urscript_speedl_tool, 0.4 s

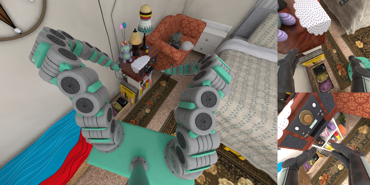R 256 743 727, -46 68 57, 87 47 15, 37, tips 0 -28 145, 12 27 146, -12 27 146. L -151 663 666, 53 81 26, 41 3 -91, 126, tips 0 75 145, 12 -74 147, -12 -74 147. Camera 902, 0 85 53, 100 0 0

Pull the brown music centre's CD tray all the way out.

speedl(in_tool([0.015, -0.030, 0.124, -0.04, 0.08, 0.69]), a=5) # right
rq_move(176) # right
set_thumb([0.000, 0.000, 0.000]) # right
set_index([0.000, 0.000, 0.000]) # right
set_middle([0.000, 0.000, 0.000]) # right
speedl(in_tool([0.000, 0.000, 0.000, 0.00, 0.00, 0.00]), a=5) # left
rq_move(0) # left
set_thumb([0.000, 0.000, 0.000]) # left
set_index([0.000, 0.000, 0.000]) # left
set_middle([0.000, 0.000, 0.000]) # left
